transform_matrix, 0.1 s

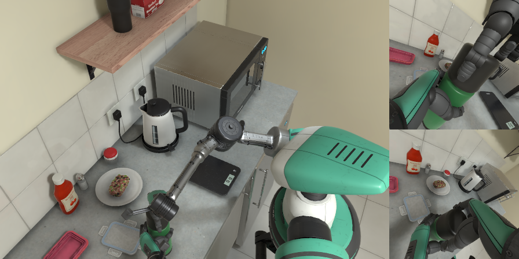R 492 48 243, 2 3 -100, 38 -92 -2, 90, tips 15 -5 124, 23 100 126, 6 99 125, -10 40 71, -21 39 59. L 486 30 137, -28 -86 -42, -95 32 -2, 57, tips 15 -11 124, 21 -81 125, 4 -84 125, -13 -87 121, -27 -86 109. Camera 278 640 1280, 10 -69 -72, -99 -14 -1
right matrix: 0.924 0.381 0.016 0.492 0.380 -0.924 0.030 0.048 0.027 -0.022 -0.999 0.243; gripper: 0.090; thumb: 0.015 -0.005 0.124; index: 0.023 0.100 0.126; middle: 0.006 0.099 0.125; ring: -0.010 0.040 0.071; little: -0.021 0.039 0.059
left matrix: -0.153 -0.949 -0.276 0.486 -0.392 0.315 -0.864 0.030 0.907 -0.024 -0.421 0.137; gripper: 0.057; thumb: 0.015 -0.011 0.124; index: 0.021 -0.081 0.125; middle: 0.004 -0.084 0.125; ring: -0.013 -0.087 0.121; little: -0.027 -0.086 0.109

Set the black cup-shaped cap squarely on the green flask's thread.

right matrix: 0.924 0.383 0.015 0.492 0.382 -0.924 0.034 0.049 0.027 -0.025 -0.999 0.243; thumb: 0.015 -0.006 0.124; index: 0.024 0.104 0.125; middle: 0.007 0.099 0.125; ring: -0.010 0.041 0.071
left matrix: -0.155 -0.948 -0.277 0.487 -0.391 0.316 -0.865 0.031 0.907 -0.026 -0.419 0.138; gripper: 0.042; thumb: 0.016 -0.056 0.112; index: 0.021 -0.058 0.122; middle: 0.004 -0.069 0.121; ring: -0.012 -0.079 0.121; little: -0.026 -0.083 0.109
